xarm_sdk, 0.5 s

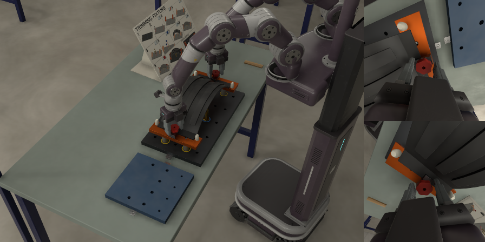R 407 157 122, -1 0 -100, 43 90 0, 50. L 301 554 122, 0 -1 -100, 24 97 -1, 50. Base. Camera -531 1424 1320, 48 -53 -69, -74 -67 0
right.set_servo_cartesian([407.0, 156.8, 122.1, -179.9, -0.3, 154.7])
right.set_gripper_position(451)
left.set_servo_cartesian([300.7, 554.3, 121.5, -179.2, 0.1, 166.3])
left.set_gripper_position(455)
base.move(0.0, 0.0, 0.0)

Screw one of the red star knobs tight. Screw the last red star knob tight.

right.set_servo_cartesian([406.9, 156.9, 122.2, -180.4, -0.4, 200.2])
right.set_gripper_position(243)
left.set_servo_cartesian([300.3, 554.7, 121.9, -179.4, -0.4, 212.3])
left.set_gripper_position(244)
base.move(0.0, 0.1, 0.0)
